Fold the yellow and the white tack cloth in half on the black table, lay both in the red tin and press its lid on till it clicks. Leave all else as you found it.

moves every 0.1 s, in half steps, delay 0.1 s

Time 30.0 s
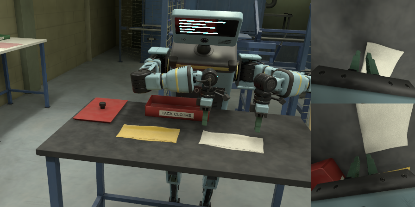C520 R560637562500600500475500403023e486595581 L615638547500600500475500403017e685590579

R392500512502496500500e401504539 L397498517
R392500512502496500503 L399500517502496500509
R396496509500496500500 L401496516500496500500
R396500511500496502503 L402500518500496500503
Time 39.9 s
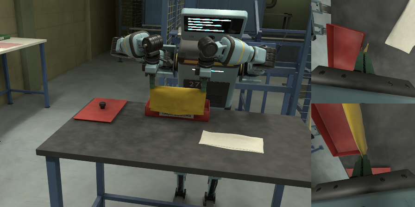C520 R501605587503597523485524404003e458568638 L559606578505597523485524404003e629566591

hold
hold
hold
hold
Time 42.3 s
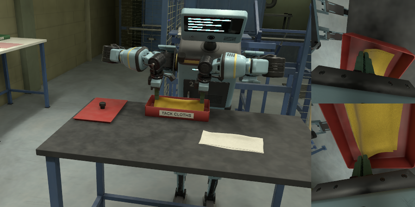C520 R508633628504596526485526405003e442581657 L566634617504596526485527405003e640575587

R504554522500498500513 L502556522500500500514
R502540514 L502542514
R501524508 L501524508
R501512504 L501512504
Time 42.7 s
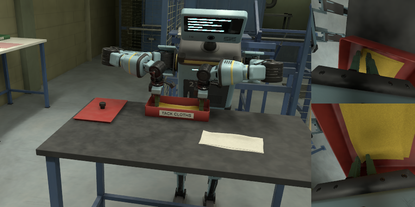C520 R509643632504596526486527405016e441584658 L566644622504596527485527405017e638581586

R500504502 L500504502
hold
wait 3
R499496504 L500492502
R499482504502500500500 L500476502
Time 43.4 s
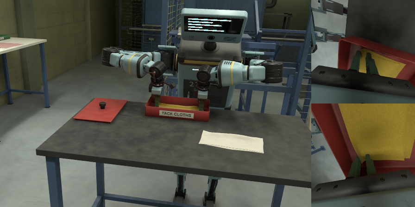C520 R509644632504597526485526405016e441585658 L566644622504596526485527405017e638581586

R497446496 L499444494
R501418482 L501418482e510456509
R519424458498502500500 L518422461498500500500e532454509
R539448439496504501503 L539446439494502501503e554476505
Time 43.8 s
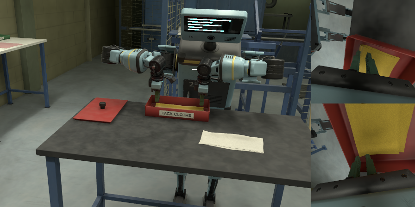C520 R508633631504596526485527405016e441581659 L566634621504596526485527405017e639576587

R554474424494504501500 L554474420492504501500e567496503
R562492419492504501504 L561494413492504501503e568502505
R562498419490504502500 L563500413492504501500
R560500421490504502503 L563500415492504501504
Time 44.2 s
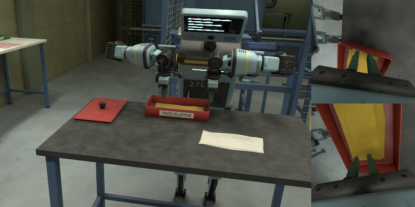C520 R519626616504597522483523404023e450574644 L577626605503598522483522404022e652573588

R560502421490502502500e562484435 L563500415490504502500
R562502419490504502503e567484438 L561502415490504502503
R564500419490504502500e570488442 L563502413490504502500
R564502419490504502503e570494446 L565500412490502500503
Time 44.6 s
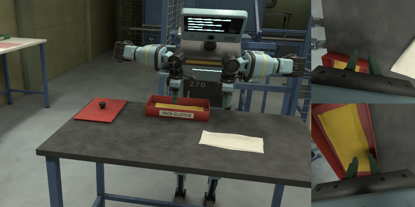C520 R532626599503599516480516403029e464571630 L590626587502599515480516403029e665575590

R562502419490504502500e573498450 L565500412490502500500
R560500419490504502504e574496455 L561500413490504502504
R560502421490504502500 L561502415492504501500
R560504421488504502500 L561504415490504502500
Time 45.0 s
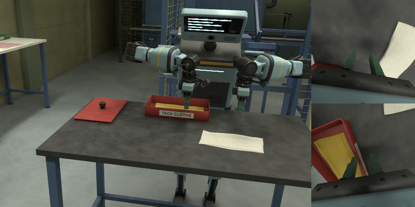C520 R545627582502599510477510403036e480570618 L603627568502600509477509403036e674577593

R560516421490502502500 L559516417490504502500
R556526424490502502500 L556526422492504501500
R546538436492502501500 L548536433494502501500
R535538452494502501504 L535538452494502501504
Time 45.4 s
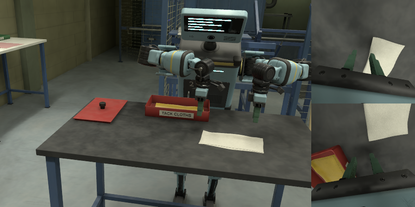C520 R558630566501600504475504403036e497573611 L616630550500600503474503403036e679580594

R518526473496502501500 L516524475
L505508493
R498500500498500500497 L498500500498500500497
hold
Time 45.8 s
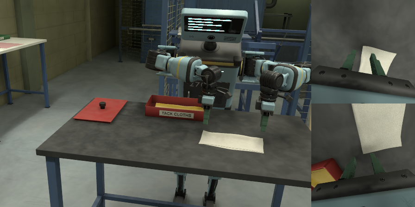C520 R563635559500600501473501404040e504577608 L621635543500600501473501404040e680583594

hold
hold
hold
R498528490e506508497 L495530495500498500500e495504493
R499554484498498500500 L490556489500496498500
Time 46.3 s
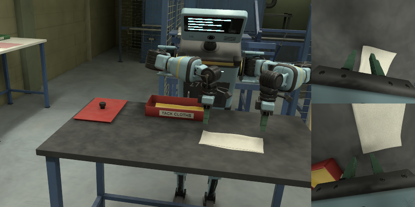C520 R563635559500600501473501404037e504577608 L621635543500600500473500404037e680583594

R500556486 L492556489
R501538494 L495538495500500500500
R500526500 L498528500
R500522502 L500522500
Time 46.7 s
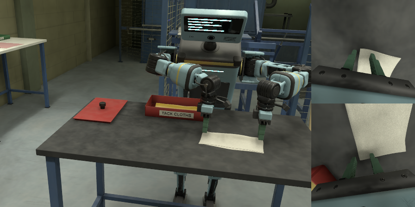C520 R563645556500600500474500403037e505582607 L619645542501600500475500403037e678587593

R500514500 L500514500
hold
hold
R500508500502500500494 L502506500502500500494
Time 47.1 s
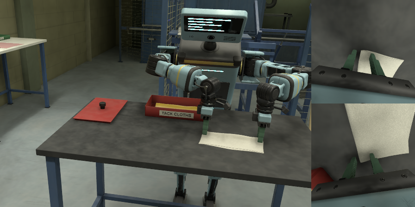C520 R563647557500600499474499403037e505583607 L619648542500600499475500403037e678588593

R500508498 L500506498
R500506498502500500492 L499508496502500500487
R500506498 L499508496
R500508498502500500490 L502508498502500500490
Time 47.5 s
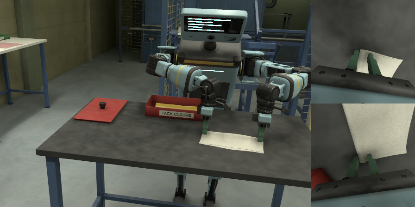C520 R563647556500600499474499403025e505583607 L619648541500600499475500403024e677588592

R499506496502500500490 L501508496502500500490
R497508494502500500493 L499508494500500500493
R497508492 L499510492
R497506492500500500495 L499510492500500500496
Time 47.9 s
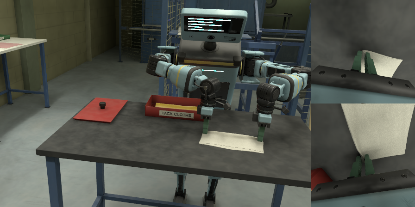C520 R563647556500600499474499403011e506583607 L619648541500600500475500403010e677588592

R497508492 L499508492
R497508492 L500510490
R496508490 L500510490
R494508491 L498508490
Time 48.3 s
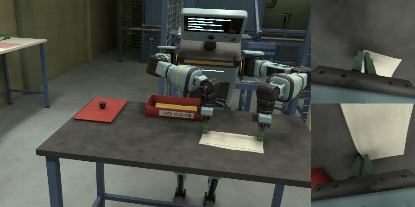C520 R563647555501600499474499403009e506584607 L619647540500600500475500403009e676588592

hold
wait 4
R495506497 L501506496
R495502497 L501504496
R495500497 L499500496
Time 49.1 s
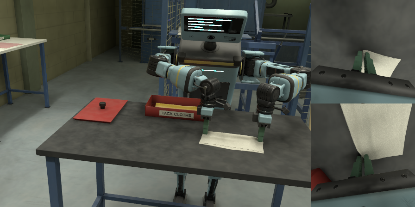C520 R563647554501600499474499403008e506584607 L619647540500600500475500403008e676588592

R495496497 L499496496
R495488495 L499488494
R497476494 L499476494
R498452490 L497454492500500500495
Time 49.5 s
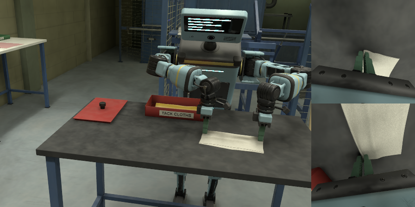C520 R562646554501600499474499403007e506583607 L619646539500600500475500403004e676587592

R498428486 L496430488
R498414486 L496412487
R498406488e523450506 L496406488
R496398490 L494398491
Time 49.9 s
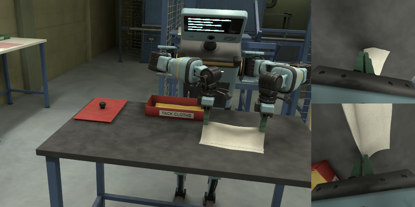C520 R562632551501600499474499403007e508577607 L618632537500600500475500403003e673582591

R491396493500500502500 L491398493
R472412501 L470410503
R444430505502498500500 L445430513500498500500
R415460512502496500500e434474519 L418460521500494500500
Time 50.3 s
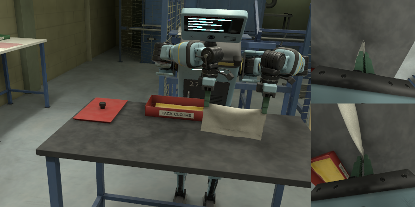C520 R559611550500600499475499403007e511567610 L615611535500600500475500403003e667572591

R400486518500494502500 L401486528500494498500e438482492
R394498521500492502500 L396500533500494498500e434484493
R394498519502492500500 L396500533500494500500
R394498519502494500500 L398500533500494502500
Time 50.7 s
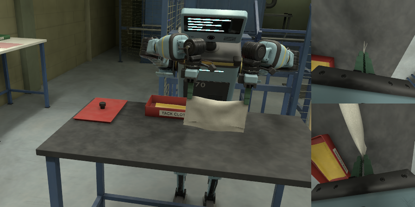C520 R539605553499600499479499402007e494564615 L596606541501600500479500402003e654568590

R396500521502494502500 L398500531500494502500
R408500519502494502500 L410500529500494502500
R427498514 L429500524500496500500
R461498506500498500500e476496516 L463500512
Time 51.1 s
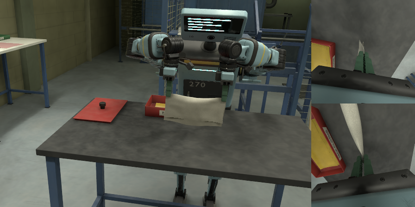C520 R517605557499600500484500401007e478566621 L574606548500600500484500401003e638567589

L488500504
hold
hold
hold
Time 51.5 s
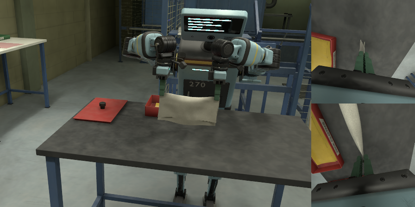C520 R512605558499600500485500401007e475565623 L569606550500600500484500401003e634567590

hold
R498500500
hold
hold
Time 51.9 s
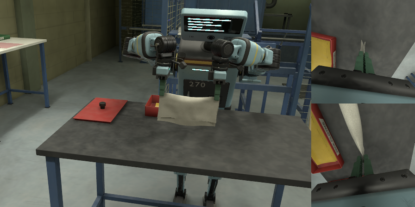C520 R512605558499600500485500401007e475565623 L569606550500600500484500401003e634567590

hold
hold
hold
hold
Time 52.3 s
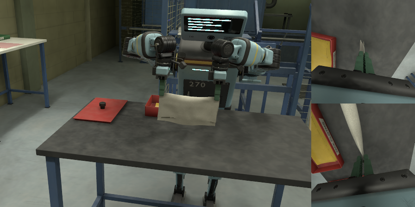C520 R512605558499600500485500401007e475565624 L569606550500600500484500401003e634567590

B496497500
B485491500
L498498502 B471484500
R497496509 B459478499
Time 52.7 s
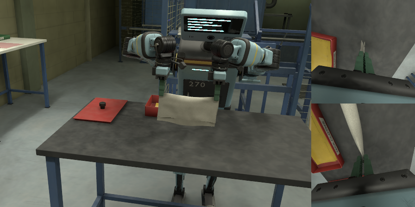C520 R511605560499600501485501401007e473565626 L569607551500600500484500401003e633567592

B454475499
B456476500
B464480500
B476487500
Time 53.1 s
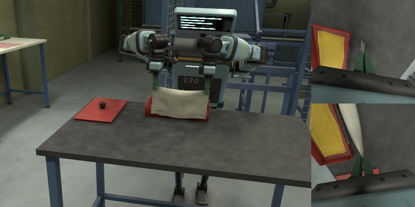C520 R504604581499600500484500401007e467565646 L561605573501600499484499401003e626567612

B490495500
hold
L503504493502498502500
hold
